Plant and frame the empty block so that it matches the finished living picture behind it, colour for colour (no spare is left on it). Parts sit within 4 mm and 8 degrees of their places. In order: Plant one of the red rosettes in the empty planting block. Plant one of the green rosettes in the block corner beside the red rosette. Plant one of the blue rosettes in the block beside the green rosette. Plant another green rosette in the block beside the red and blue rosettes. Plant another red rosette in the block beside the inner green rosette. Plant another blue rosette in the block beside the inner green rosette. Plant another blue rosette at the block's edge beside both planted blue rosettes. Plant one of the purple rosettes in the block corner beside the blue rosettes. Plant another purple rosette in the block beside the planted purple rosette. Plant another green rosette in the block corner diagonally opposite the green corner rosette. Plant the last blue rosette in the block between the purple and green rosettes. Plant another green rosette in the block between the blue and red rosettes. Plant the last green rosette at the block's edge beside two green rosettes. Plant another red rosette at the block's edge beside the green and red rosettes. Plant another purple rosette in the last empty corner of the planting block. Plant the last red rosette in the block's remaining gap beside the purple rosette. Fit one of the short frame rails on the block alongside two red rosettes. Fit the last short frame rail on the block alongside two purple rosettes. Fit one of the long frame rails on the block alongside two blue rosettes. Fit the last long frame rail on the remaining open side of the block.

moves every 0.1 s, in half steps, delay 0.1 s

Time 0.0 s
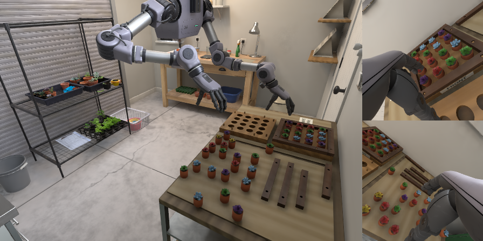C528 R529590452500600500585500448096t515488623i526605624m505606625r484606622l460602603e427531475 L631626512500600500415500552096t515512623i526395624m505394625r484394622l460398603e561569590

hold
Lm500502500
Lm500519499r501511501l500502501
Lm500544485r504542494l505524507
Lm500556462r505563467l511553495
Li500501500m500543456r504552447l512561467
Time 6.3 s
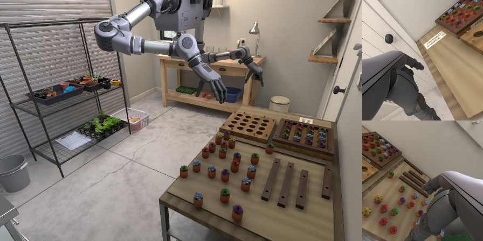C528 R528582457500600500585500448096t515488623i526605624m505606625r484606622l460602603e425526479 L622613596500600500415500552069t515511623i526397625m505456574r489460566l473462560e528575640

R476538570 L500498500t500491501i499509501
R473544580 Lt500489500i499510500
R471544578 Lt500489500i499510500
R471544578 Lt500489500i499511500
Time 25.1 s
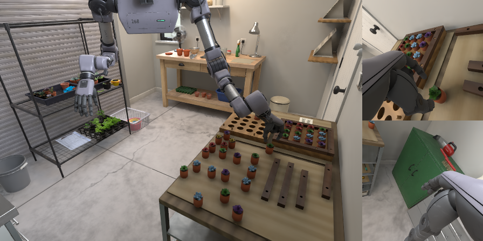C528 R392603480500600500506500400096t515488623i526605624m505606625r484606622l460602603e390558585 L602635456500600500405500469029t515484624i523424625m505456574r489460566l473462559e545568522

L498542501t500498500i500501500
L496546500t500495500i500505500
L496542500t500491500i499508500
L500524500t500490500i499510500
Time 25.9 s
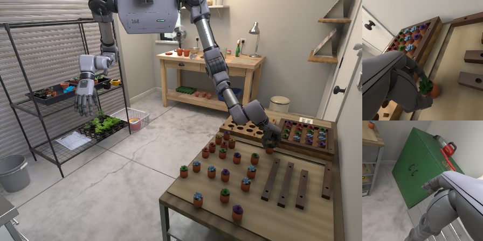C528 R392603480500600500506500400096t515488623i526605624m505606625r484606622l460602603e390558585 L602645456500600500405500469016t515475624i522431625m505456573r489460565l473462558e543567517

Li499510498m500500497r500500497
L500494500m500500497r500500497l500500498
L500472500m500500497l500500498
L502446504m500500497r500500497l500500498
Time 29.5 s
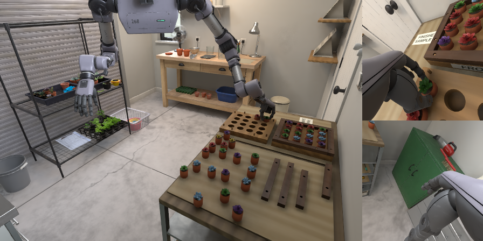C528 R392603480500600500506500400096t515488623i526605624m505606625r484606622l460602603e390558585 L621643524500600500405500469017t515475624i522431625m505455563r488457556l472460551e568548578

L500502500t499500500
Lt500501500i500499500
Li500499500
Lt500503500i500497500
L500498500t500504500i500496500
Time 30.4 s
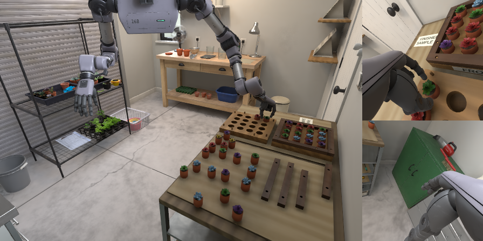C528 R392603480500600500506500400096t515488623i526605624m505606625r484606622l460602603e389558585 L621636523501600500405500469024t514480624i523426625m505456566r488458559l473461553e574541580

L465462426501520502500m500500506r500501505
L460490410500524500500t501501500r500501504l500500503
L450504400500526500500r500501503
L454506402500526500500m500500501r500501502
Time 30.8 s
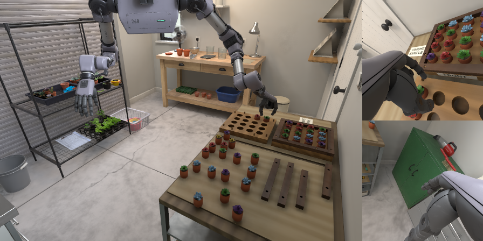C528 R392603480500600500506500400096t515488623i526605624m505606625r484606622l460602603e390558585 L613630506500600500401500485028t515483624i523424625m505457573r489459564l473463559e570549575

L453506401498528501500l500500501
L455506404498528501500
L454506402500528500500
L453506401500526500500
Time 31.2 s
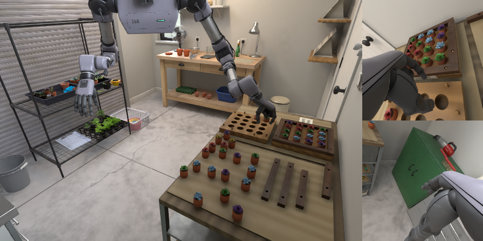C528 R392603480500600500506500400096t515488623i526605624m505606625r484606622l460602603e390558585 L603631485500600500400500506028t515483624i523424625m505457574r489460566l473463560e557563562

L455506404500526500500
L456504406497528499500
L455504404497528499500
L456506406500526500500
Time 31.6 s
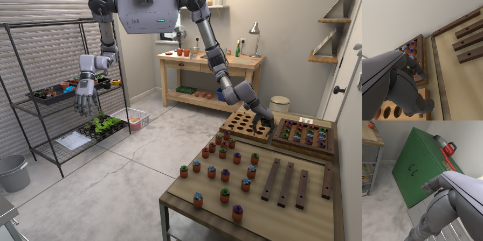C528 R392603480500600500506500400096t515488623i526605624m505606625r484606622l460602603e390558585 L592632463500600500404500527028t515483624i523424625m505457574r489460566l473463560e545570546

L455506404500526500500
L455504404498526501500
L454504402498526501500
L455504404500526500500
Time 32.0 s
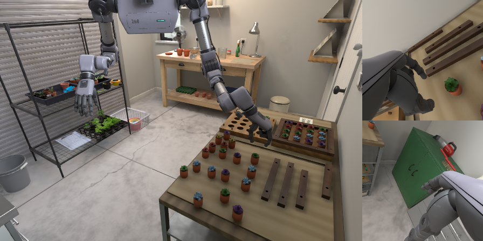C528 R392603480500600500506500400096t515488623i526605624m505606625r484606622l460602603e390558585 L582633442499600500411499546028t515483624i523424625m505457574r489460566l473463560e536572528

L455504404500526500500
L456504408498526501500
L464504424497522499500
L474502448499514498500
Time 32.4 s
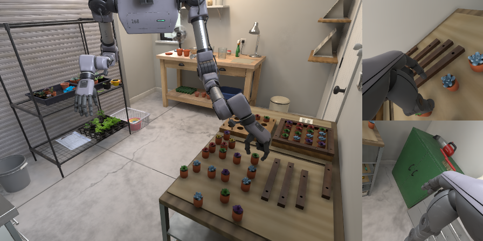C528 R392603480500600500506500400096t515488623i526605624m505606625r484606622l460602603e390558585 L572634421499600500422499562028t515483624i523424625m505457574r489460566l473463560e530568511

L487502473500508500500
hold
hold
hold
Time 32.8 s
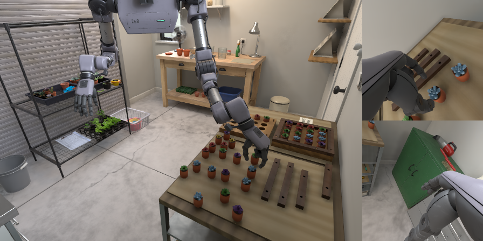C528 R392603480500600500506500400096t515488623i526605624m505606625r484606622l460602603e390558585 L570635416500600501425500566028t515483624i523424625m505457574r489460566l473463560e529567508

L500520500
L499542503498500501500t500498500i500501500
L497548504t500495500i500505500
L499542503t500492500i499508500
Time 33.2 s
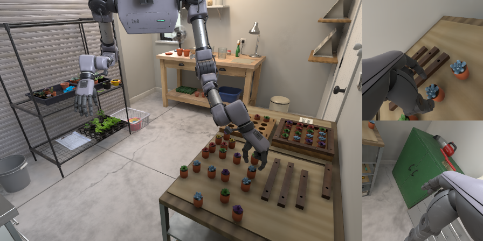C528 R392603480500600500506500400096t515488623i526605624m505606625r484606622l460602603e390558585 L570641416499600500425500566027t515483624i523424625m505457574r489460566l473463560e529566506

L500524500t500490500i499510500
L500508500t500497500i500502500
Lt501494499i500505499m500500498r500500498l500500498
Lt501490497i499509497m500500497r500500497
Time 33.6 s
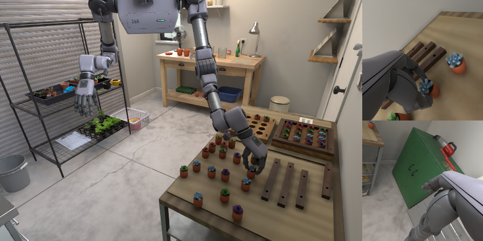C528 R392603480500600500506500400096t515488623i526605624m505606625r484606622l460602603e390558585 L570645416499600499425500566017t515476624i522431626m505457574r489460566l473463560e529566504

Lm500500497l500500497
Lt501490498i499511497m500500497r500500497
L500496500m500500497r500500497l500500498
L500474500m500500497l500500498
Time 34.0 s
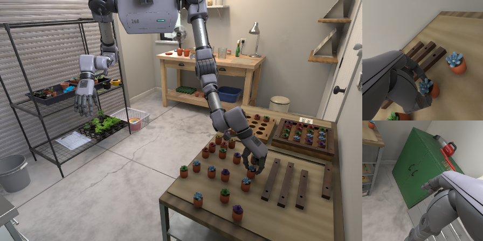C528 R392603480500600500506500400096t515488623i526605624m505606625r484606622l460602603e390558585 L570645416499600500425500566015t515475624i522432625m505457570r489460562l473463557e529566505

L501446502m500500497r500500497l500500498
L508422512500496500500
L514416529500492500500m500500497r500499497l500499498
L527442558502482499500
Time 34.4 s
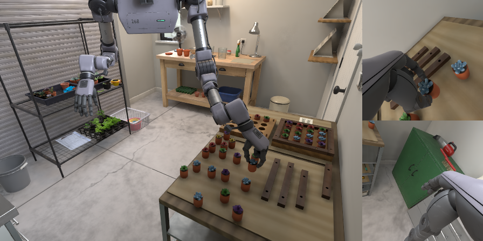C528 R392603480500600500506500400096t515488623i526605624m505606625r484606622l460602603e389558585 L571632418500600499424500565015t515475624i522432625m505457567r489460559l473463555e530569513

L540478585502474499500
L547498599500470500500m500499498r500499498l500499498
L547504599500468500500
L546504598503468501500
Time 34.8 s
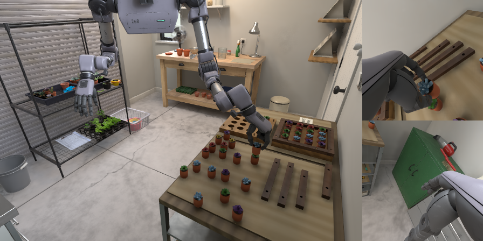C528 R392603480500600500506500400096t515488623i526605624m505606625r484606622l460602603e389558585 L579627437500600499413500549016t515475624i522432625m505456564r488458557l473461552e537572530

L548504601503468501500
L548504601500470500500t502490498m500499499r500499500l500499499
L546504598500470500500
L547504599502468499500
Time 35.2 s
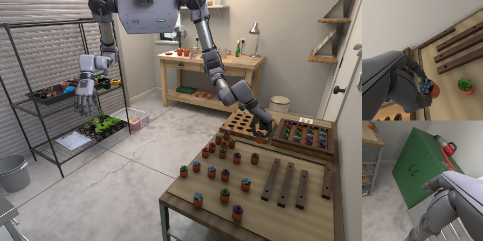C528 R392603480500600500506500400096t515488623i526605624m505606625r484606622l460602603e389558585 L590627459500600499404500527016t515475624i522432625m505455563r488458556l472460551e546570547

L547502599502468499500
L545502600500470500500
L546504598500470500500
L547504599503468501500
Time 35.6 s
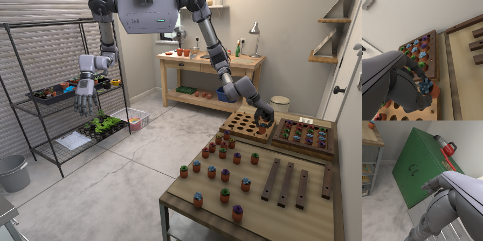C528 R392603480500600500506500400096t515488623i526605624m505606625r484606622l460602603e389558585 L600628481500600499400500503016t515475624i522432625m505455563r488457556l472460551e557562563

L547502599503468501500
L546502598500470500500
L544504592500472500500
L536502576502476499500
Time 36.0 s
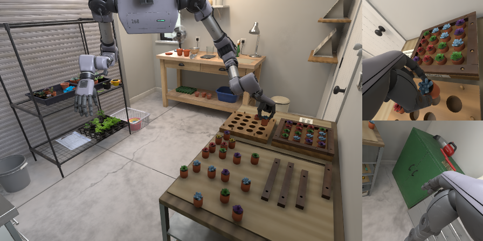C528 R392603480500600500506500400096t515488623i526605624m505606625r484606622l460602603e389558585 L610629503500600499402500479016t515475624i522432625m505455563r488457556l472460551e570549574

L527500554502482499500
L514500529
hold
hold
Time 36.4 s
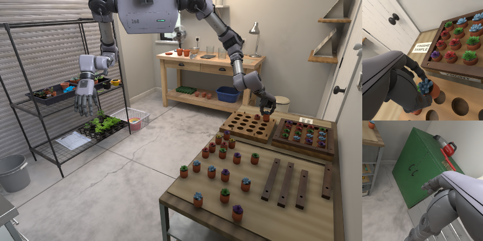C528 R392603480500600500506500400096t515488623i526605624m505606625r484606622l460602603e389558585 L615629513500600500405500469016t515475624i522432625m505455563r488457556l472460551e574544577

hold
L496520502
L494540505
L493548504
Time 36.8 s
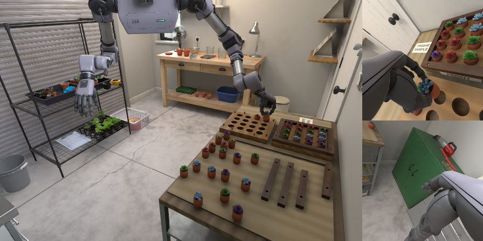C528 R392603480500600500506500400096t515488623i526605624m505606625r484606622l460602603e390558585 L615632513500600500405500469016t515475624i522432625m505455563r488457556l472460551e570548576

L498544501
L500540500500500500500
L498532501
L500518500
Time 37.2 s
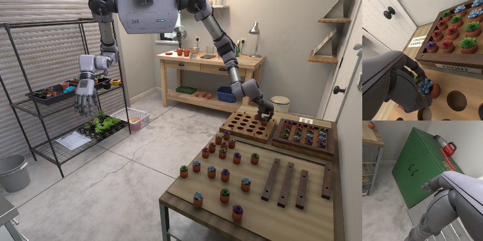C528 R392603480500600500506500400096t515488623i526605624m505606625r484606622l460602603e390558585 L614641513500600500405500469016t515475624i522432625m505455563r488457556l472460551e563555573

L500506500
L500500500
hold
L500500500t502492498i499508498
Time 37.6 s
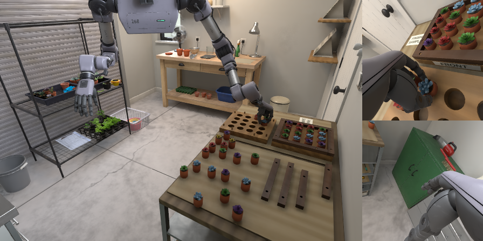C528 R392603480500600500506500400096t515488623i526605624m505606625r484606622l460602603e390558585 L614643513500600500405500469016t515475624i522432625m505455563r488457556l472460551e563555573

Lt501497500i500503500
L500502500t500501500i500499500
hold
Lt500501500i500499500
Lt500501500i500499500
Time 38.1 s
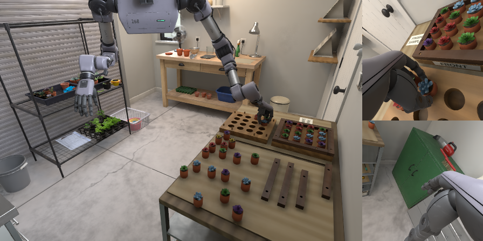C528 R392603480500600500506500400096t515488623i526605624m505606625r484606622l460602603e389558585 L614643513500600500405500469019t515476624i523430625m505455563r488457556l472460551e563556573

Lt500503500i500497500
L500496500t500504500i500496500
L500476500t500504500m500501502r500501502l500501502
L498452496t500502500i500499500m500502506r500501505l500501504
L489438474500502500500t500504500i500498500m500502507r500503507l500501504
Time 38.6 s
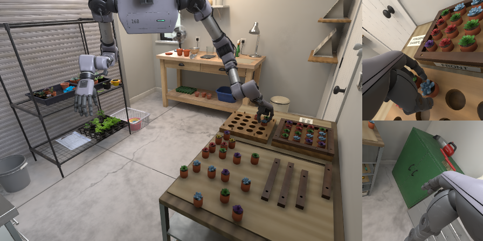C528 R392603480500600500506500400096t515488623i526605624m505606625r484606622l460602603e389558585 L614638513500600500405500469024t514480624i523426625m505456565r488458558l472461552e566552575

L479440448500506500500i500498500m500501507r500502507l500501505
L467468425501508502500m500500506r500501505l500501504
L458494411501508502500i500499500r500500503l500501504
L453506401500508500500i500499500
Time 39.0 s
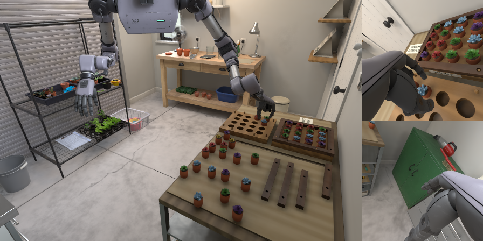C528 R392603480500600500506500400096t515488623i526605624m505606625r484606622l460602603e390558585 L607630498500600500403500474028t514483624i523424625m505457573r489460565l473462558e563557568

L456508401500510500500m500500501r500500501
L456508403500510500500
L455508404500510500500
L456508406500510500500
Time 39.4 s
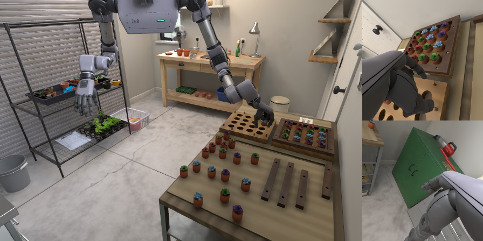C528 R392603480500600500506500400096t515488623i526605624m505606625r484606622l460602603e390558585 L597632476499600501402500481028t514484624i523424625m505457574r489460566l473462559e549569549

L458508407497510499500
L456508408497508499500
L456508408500508500500
L456508403500510500500
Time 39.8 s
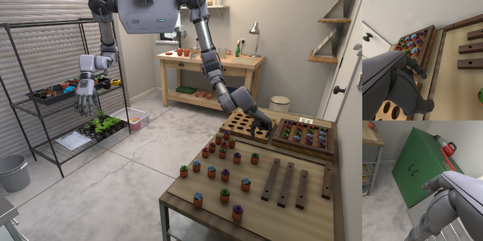C528 R392603480500600500506500400096t515488623i526605624m505606625r484606622l460602603e390558585 L587634456500600501401500488028t514484624i523424625m505457574r489460566l473462559e537572530

L458506407500510500500
L466504427500508500500
L475504450
L488504475498502501500
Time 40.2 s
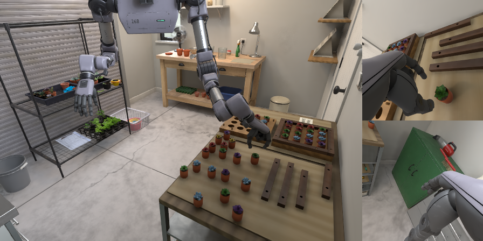C528 R392603480500600500506500400096t515488623i526605624m505606625r484606622l460602603e390558585 L580635439500600501400500494028t514484624i523424625m505457574r489460566l473462559e530569514

hold
hold
hold
L500520500
